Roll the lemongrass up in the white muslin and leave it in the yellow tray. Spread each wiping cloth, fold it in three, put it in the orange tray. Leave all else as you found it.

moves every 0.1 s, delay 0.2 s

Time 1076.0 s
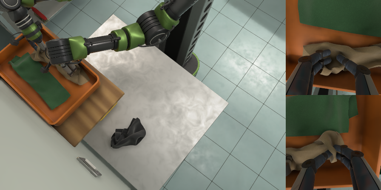C573 R392733374492599491425500566000t500492646i512508647m488507648e445711442 L422735352505600496425507566035t500528646i512476647m488474648e509701378

L501497500502500502500
L501498500502500502500
L501499501503500502500
L501498501503500502500
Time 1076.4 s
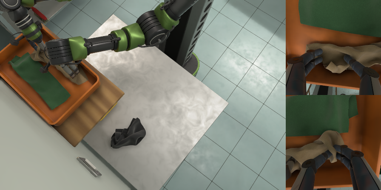C573 R392733374492599491425500566000t500492646i512508647m488507648e445711442 L422734352503600498425504566055t500536646i512464647m488464647e509701377

L501499501503500502500
L503499503503500501500
L505499506503500499500
L506499507503500498500
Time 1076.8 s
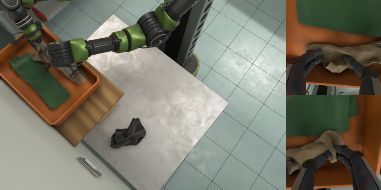C573 R392733374492599491425500566000t500492646i512508647m488507648e445711442 L422733352501600501425500566055t500536646i512464647m488464646e510701376

L507499508503500497500
L507500508503500497500
L507501507503500497500
L506502506503500498500
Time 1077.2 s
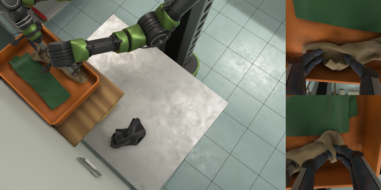C573 R392733374492599491425500566000t500492646i512508647m488507648e445711442 L424733355504600505425500566055t500536646i512464647m488464646e510701377

L505501504
hold
L503500501
hold
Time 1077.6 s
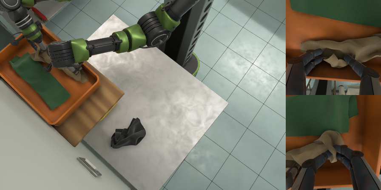C573 R392733374492599491425500566000t500492646i512508647m488507648e445711442 L425734356506600507425500566055t500536646i512464647m488464646e510702377

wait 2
L503499500t500495500i500504500m500504500
L505499499i500505500m500505500
Lt500495500i500505500m500505500
Lt500494500i500505500m500505500
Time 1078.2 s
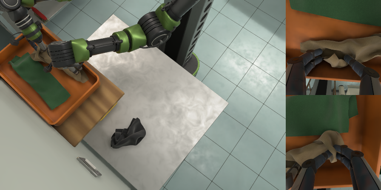C573 R392733374492599491425500566000t500492646i512508647m488507648e445711442 L425734357506600508425500566052t500534646i512466647m488466647e511702377

Lt500494500i500505500m500505500
Lt500494500i500505500m500505500
Lt500494500i500505500m500505500
Lt500494500i500505500m500505500
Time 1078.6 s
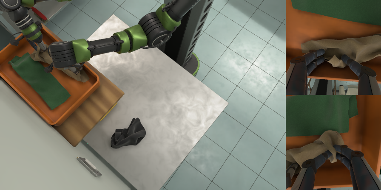C573 R392733374492599491425500566000t500492646i512508647m488507648e445711442 L426734356506600508425500566039t500528646i512471647m488471647e511702377

Lt500494500i500505500m500505500
Lt500494500i500505500m500505500
Lt500494500i500505500m500505500
Lt500494500i500505500m500505500
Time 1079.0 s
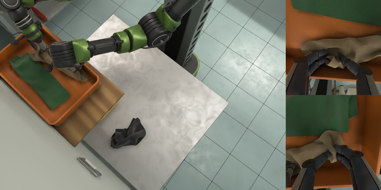C573 R392733374492599491425500566000t500492646i512508647m488507648e445711442 L426734356506600508425500566026t500521646i512477647m488477647e511702377

Lt500494500i500506500m500505500
Lt500494500i500506500m500505500
Lt500494500i500506500m500505500
Lt500494500i500506500m500505500
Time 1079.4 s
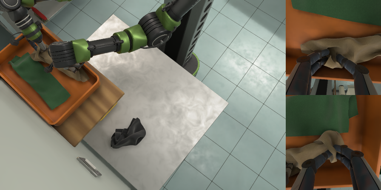C573 R392733374492599491425500566000t500492646i512508647m488507648e445711442 L426734356506600508425500566013t500514646i512483647m488483647e511702377

Lt500494500i500506500m500505500
Lt500493500i500506500m500505500
Lt500493499i500506500m500506500
Lt500497498i500507499m500506499
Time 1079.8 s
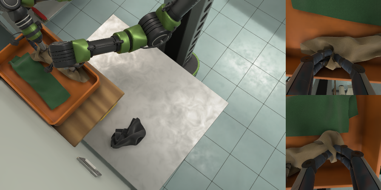C573 R392733374492599491425500566000t500492646i512508647m488507648e445711442 L426734356506600508425500566003t500508647i512489647m488487647e511702377

Lt500497498i500509498m500507499
Li500509498m500508499
hold
R501498500 L502498500t500487495i500509496m500508497
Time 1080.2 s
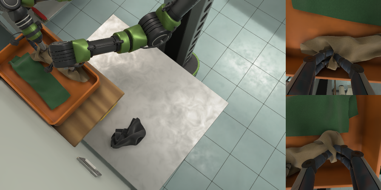C573 R392733374492599491425500566000t500492646i512508647m488507648e445711442 L426734356506600508425500566001t500509648i512493648m488490648e511702377

R501494500498500502500 L502494499498500502500t500477489i500516492m500514493
R501488500496500503500 L502489498495500504500t500469481i500522487m500521488
R501482501494500505500 L503483497492500507500t500469481i500523487
R502478501494500505500 L503478496491500508500
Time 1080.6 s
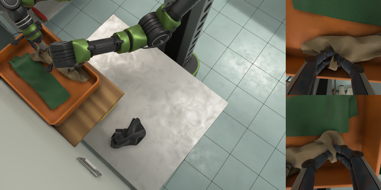C573 R392732374491599490425500566000t500492646i512508647m488507648e445711443 L426733356505600506425500566000t500509648i512494648m488491648e512703377

R502476501493500506500 L504476496490500509500t500470482
R503473501493500506500 L503474495490500509500
R504470502492500507500 L503471493490500509500
R505467502491500508500 L502469492490500508500
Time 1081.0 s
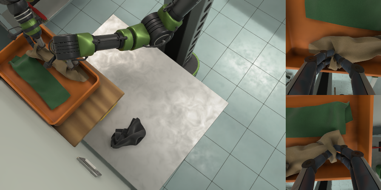C573 R392725374484597482425500566000t500492646i512508647m488507648e446712444 L426726354496600496425500566000t500509647i512493648m488491647e514706379

R506466503491500508500 L502467492491500508500
R507465503491500508500 L503465492491500508500
R507465503491500508500 L504464493491500508500
R507464503491500508500 L505464494490500508500
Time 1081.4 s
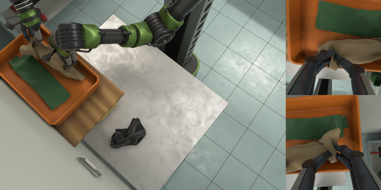C573 R393714374476593473425500566000t500492646i512508647m488507648e447713445 L426716351485598484425499566000t500509647i512493648m488491647e515706380

R507462503491500508500 L505462496489500509500
R506460503491500507500 L505461498487500510500
R506460502492500507500 L506459499487500511500
R506460502492500507500 L506459500487499511500
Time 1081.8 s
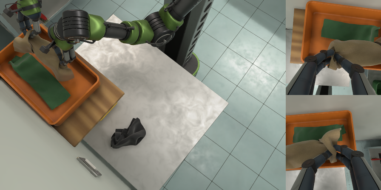C573 R394701375467587463425500566000t500492646i512508647m488507648e447714446 L427703349475593473425500566000t500509647i512493648m488491647e514706380

R507461503490500508500 L506460501486500512500
R511466506490500509500 L509464502486500512500
R519478514491500508500 L514474505486500512500
R528489521493500506500 L520484511489500510500
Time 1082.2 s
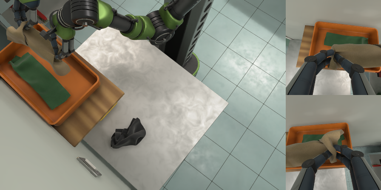C573 R396687376459579454425500566000t500492646i512508647m488507648e446713445 L428689348463583458425500566000t500509647i512493648m488491647e515707383

R533495526495500504500 L527492520492500507500
R534497528497500503500 L532496526495500504500
R534499529498500502500 L534498529496500503500
R534501528 L534499529497500502500
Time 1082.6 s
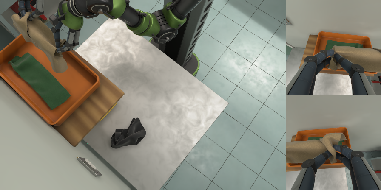C573 R405683382454572448425500566000t500492646i512508647m488507648e452718451 L434683352454573449425500566000t500509647i512493648m488492647e521713388

R534503525 L535500528497499502500
R531509520502500498500 L534505525500499500500
R527521513506500495500 L531515519505500496500
R522533508509500492500 L526527511509500492500
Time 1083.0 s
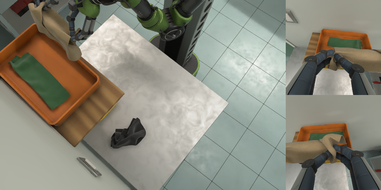C573 R416683392453570447425500566000t500492646i512508647m488507648e459722456 L446683362452569446425500566000t500509647i512493648m488492647e529719394

R518541503511500491500 L520538505511500491500
R516545502511500491500 L517544502511500491500
R518546502511499491500 L517546503511500491500
R520547504511500490500 L520547503511500490500
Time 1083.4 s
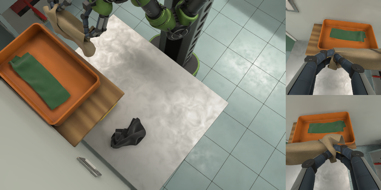C573 R423695394459579455425500566000t500492646i512508647m488507648e467725460 L454693366458578453425500566000t500509647i512493648m488492647e537723395

R523547504512500490500t500527484 L523548504512500489500
R525548504512500489500 L525549504512500489500
R527548504512500489500 L527550504513500489500
R527548504512500489500 L528550504513500489500
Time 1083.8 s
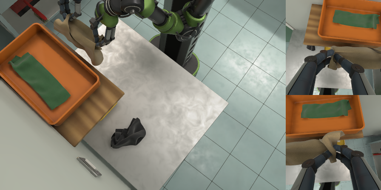C573 R430712396469589466425500566000t500492646i512508647m488507648e475728466 L461710367468588464425500566000t500509647i512493648m488492647e547726396

R528547506512500490500 L528550505513500489500
R529546507511500490500 L529549507512500490500
R529545510509500492500 L530547509510500491500i500523488
R529543512507500494500 L530545511508500493500
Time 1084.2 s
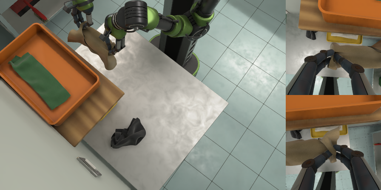C573 R439729397481596479425500566000t500492646i512508647m488507648e482729472 L470728369480596478425500566000t500509647i512494648m488492647e557728399

R530542514506499495500 L531543513506500495500
R531541515505500496500 L532543515505500495500
R532540516505500496500 L532542517505500495500
R532540517505500495500 L533541517505500495500
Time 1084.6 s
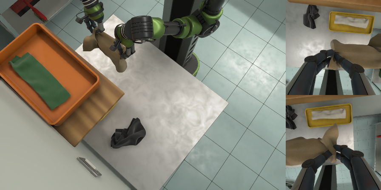C573 R450744401489599488425500566000t500492646i512508647m488507648e490730481 L481744373488599488425500566000t500509647i512494648m488492647e569730405

R532539519505500495500 L533540518505500496500
R532537520505500495500 L534539520506500496500
R533536522505500496500 L534537522506500495500
R531532521504500496500 L532533522505500496500
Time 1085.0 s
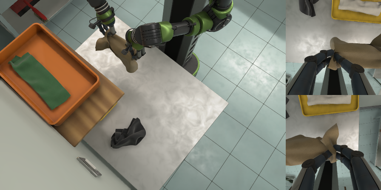C573 R461758407495600494425500566000t500492646i512508647m488507648e497728492 L492758379494600494425500566000t500509647i512494648m488492647e582729412

R525525518503500497500 L526526518504500497500
R518517513502500498500 L519517513502500498500
L510509507
R504503502501500499500
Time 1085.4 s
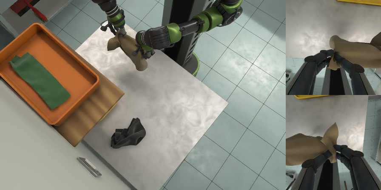C573 R471769413499600499425500566000t500492646i512508647m488507648e500726500 L503769386499600500425499566000t500509647i512494648m488492647e591727417

hold
R500500500
hold
hold
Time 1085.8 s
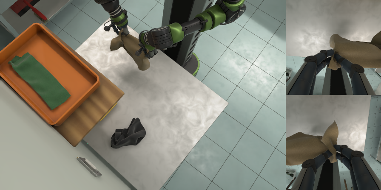C573 R472770414500600500425500566000t500492646i512508647m488507648e500726501 L504771387499600500425500566000t500509647i512494648m488492647e592727418

hold
hold
R500500501 L499499500
hold
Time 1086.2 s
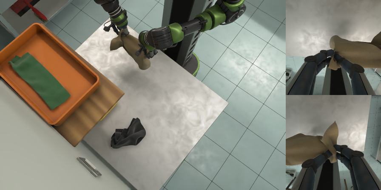C573 R472770414500600500425500566000t500492646i512508647m488507648e500726501 L504771387499600500425500566000t500509647i512494648m488492647e592727418

hold
R500500501
L501500501
hold
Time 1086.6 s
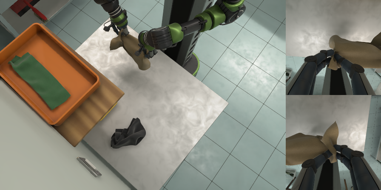C573 R472771414500600500425500566000t500492646i512508647m488507648e500726501 L504770386499600500425500566000t500509647i512494648m488492647e592727417

hold
hold
hold
hold
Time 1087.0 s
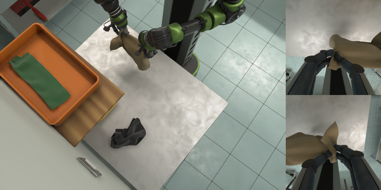C573 R472771415500600500425500566000t500492646i512508647m488507648e501726501 L504771387499600500425500566000t500509647i512494648m488492647e592727417

hold
hold
hold
R501505505 L502506504
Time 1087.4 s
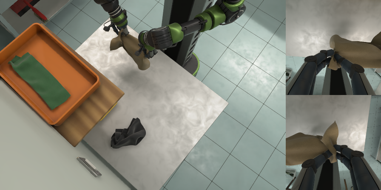C573 R472771415500600500425500566000t500492646i512508647m488507648e501726501 L504771387499600500425500566000t500509647i512494648m488492647e592727417

R502513509 L503513508
R503523514 L504523513
R503531516 L505531515
R502536514 L505537513
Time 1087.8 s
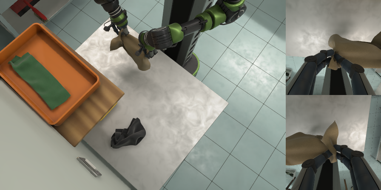C573 R472773416500600501425500566000t500492646i512508647m488507648e502725503 L504773388499600500425500566000t500509647i512494648m488492647e594726418

R502539510 L503539508500500500500
R499537502 L501537500
R497534494 L498534492
R495530486 L496530485
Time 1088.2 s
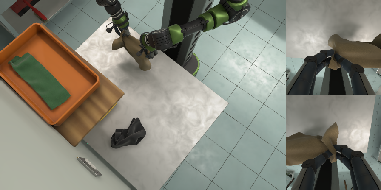C573 R473786420500600500425500566000t500492646i512508647m488507648e504724505 L506786392500600500425500566000t500509647i512494648m488492647e596725418

R494527480 L494527481
R494524478 L494525478
R493523476 L493523476
R493522476 L494522475
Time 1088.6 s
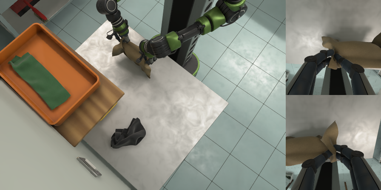C573 R471797415500600501425500566000t500492646i512508647m488507648e500727499 L504796387500600500425500566000t500509647i512493648m488492647e590727417

R493521475 L493520475
R493519474 L494519474
R493518473 L493518473
R493516472 L493517471
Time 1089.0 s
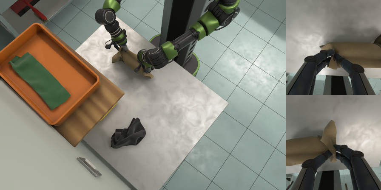C573 R469804407500600501425499566000t500492646i512508647m488507648e495729491 L501804378500600500425500566000t500509647i512493648m488492647e583729414

R493515472 L493515471
R493513472 L493513472
R493512474 L493512474
R493510475 L493511475
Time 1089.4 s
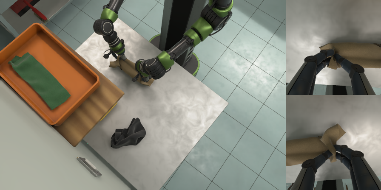C573 R466810397500600501425500566000t500492646i512508647m488507648e489730481 L499810368500600500425499566000t500509647i512493648m488492647e575730409

R493510475 L493510475
R492509475 L493508475
R492508475 L493508475
R492507475 L493507475
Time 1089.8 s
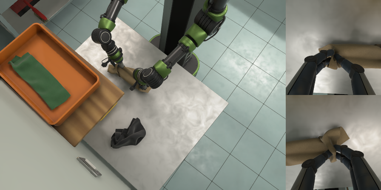C573 R463814388500600501425499566000t500492646i512508647m488507648e485729471 L496814359500600500425500566000t500509647i512493648m488492647e568730402

R493506475 L493506475
R494504480 L494504479
R496502486 L495502485
R497501492
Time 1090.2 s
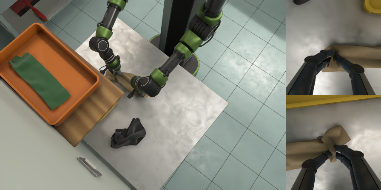C573 R460817379500600501425500566000t500492646i512508647m488507648e480728462 L493817350500600500425500566000t500509647i512493648m488492647e562729396

L499499497
hold
hold
hold
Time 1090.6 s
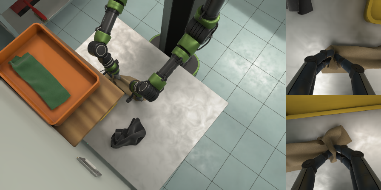C573 R459818376500600501425500566000t500492646i512508647m488507648e479727459 L492818347500600500425500566000t500509647i512493648m488492647e560728394

R501499498 L501500499
R502499495 L501500497
R504499490 L501500493
R504499486 L501500491
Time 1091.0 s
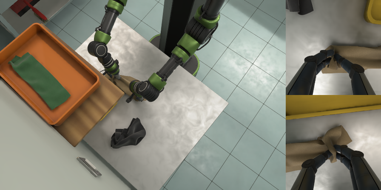C573 R460818375500600500425500566000t500492646i512508647m488507648e479727459 L492818347500600500425500566000t500509647i512493648m488492647e560728393

R505499484 L502500489
R505499483 L502500489
R505499483 L502500489
R505499484 L501499490
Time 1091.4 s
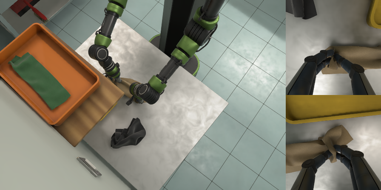C573 R461818370500600501425499566000t500492646i512508647m488507648e478726454 L492818343500600500425500566000t500509647i512493648m488492647e558728391

R505499487 L501499492
R504499491 L501499494
R502499495 L501500497
hold
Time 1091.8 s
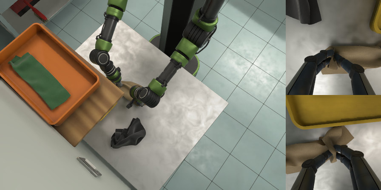C573 R462818364500600501425499566000t500492646i512508647m488507648e477724449 L493818339500600500425500566000t500509647i512493648m488492647e557727389

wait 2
Rt500523486i500482491m500481490 Lt500474485i500520490m500518491
Rt500508494i500495496m500495495 Lt500490493i500505495m500505496
Rt500490499i500511499m500511498 Lt500509497i500489498m500490499
Rt500483500i500516500m500516499 Lt500516499i500483499m500485500
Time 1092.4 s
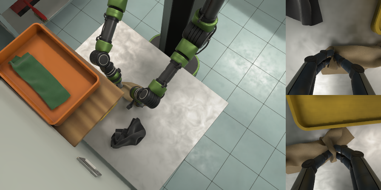C573 R462818364500600501425500566000t500492645i512508647m488508647e477724448 L493818339500600500425500566000t500509647i512493648m488491647e557727388

Rt500481501i500517500m500518500 Lt500519500i500481500m500484500
Rt500489501i500510501m500510501 Lt500511501i500489501m500491501
Rt500497500i500503500 Lt500503500i500496500m500497500
hold
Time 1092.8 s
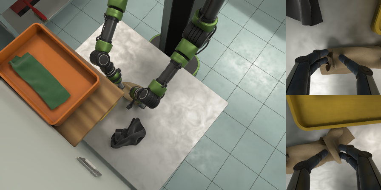C573 R462818364500600501425500566033t500474645i512524646m488524646e477724448 L493818339500600500425500566032t500526645i512476646m488476646e557727388

Rm500499500
hold
L501498501
hold
R501494502498499501500 L501495501500502500500
R502486505496498503500 L501488502500505500500
R503479509495497504500 L502481502500508500500
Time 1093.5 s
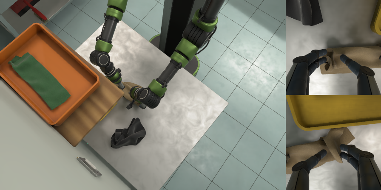C573 R462817364500600500425500566033t500474645i512524646m488524646e477724449 L493818339500600500425500566032t500525645i512476646m488476647e557727389

R504475513495497505500 L503476503500509500500
R505475516493496505500 L505477504500511500500
R505476521488494505500 L506483504499514500500
R505478527484491505500 L507489505497518501500
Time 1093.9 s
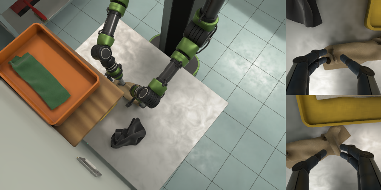C573 R463810367494600494422500563033t500474645i512524646m488524646e481727459 L494811340499600500433500574032t500525645i512476646m488476647e558728390

R505479533482490505500 L509494506497520501500
R504481535481489506500 L511497507496521501500
R504482535481489506500 L512498507496521502500
R503484532480489506500 L512499507496521502500
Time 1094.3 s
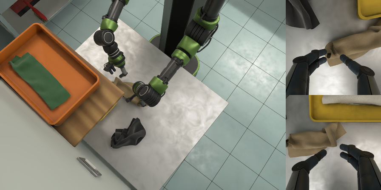C573 R465802377490596473416506553033t500474645i512524646m488524646e488730479 L496808341498600497451502587032t500525645i512476646m488476647e560728392

R503485528480489506500 L511498507496521502500
R503486525481490506500 L511499507496521501500
R502487523481490506500 L510499507496521501500
R502487522481490506500 L508500506497521500500
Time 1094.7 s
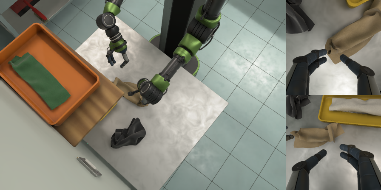C573 R466797386488586450409511540033t500474645i512524646m488524646e497728494 L500808343494600493474506596032t500525645i512476646m488476647e562729395

R502488521481489506500 L507500506498521499500
R502488520481489506500 L506502506498521498500
R502489519481489505500 L506503506498521498500
R501490518481490505500 L505504506498521498500
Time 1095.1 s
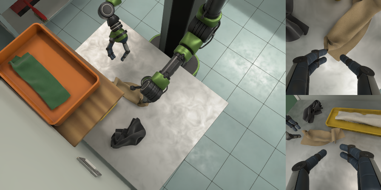C573 R467792393490572431404511525033t500474645i512524646m488524646e505726500 L503808345492599491499509600032t500525645i512476646m488476647e562729395

R501490517480490506500 L505505505499521498500
R501491515480490506500 L505506505499521497500
R501492514481489506500 L504508505498521497500
R500492512481489506500 L504509505498522498500
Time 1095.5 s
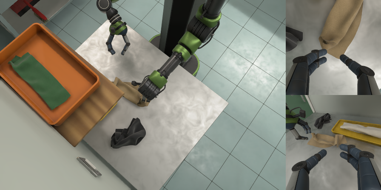C573 R467788398496553415401509511033t500474645i512524646m488524646e512725499 L504810347492599491525510596032t500525645i512476646m488476647e561729395

R500493511481489506500 L504509505498521498500
R500494509483491505500 L503508504499519498500
R500496506487493504500 L502507503499515498500
R500497504491495503500 L502504502499510499500
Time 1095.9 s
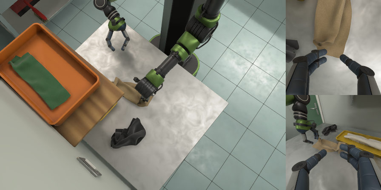C573 R467785402504533406400503496033t500474645i512524646m488524646e512726493 L506813348492599491548511587032t500525645i512476646m488476647e560728395

hold
hold
L501500501
hold
